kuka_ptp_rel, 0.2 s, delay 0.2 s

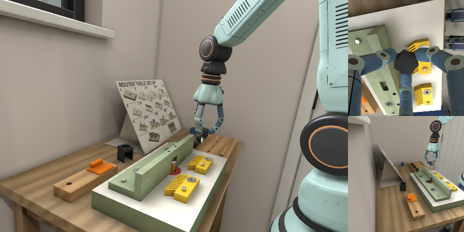R joints 33 -5 128 7 48 -171, 264 -176 123, 0 -1 -100, -69 72 -1, 30, tips 0 -23 146, 20 11 146, -20 12 146. Torso joints 171. Base. Camera 167 481 312, 29 -93 -23, -94 -32 10

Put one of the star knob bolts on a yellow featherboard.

PTP_REL {A1 -0.13, A2 -0.21, A3 0.17, A4 -0.07, A5 -0.03, A6 0.18}
GRIP(15.2)
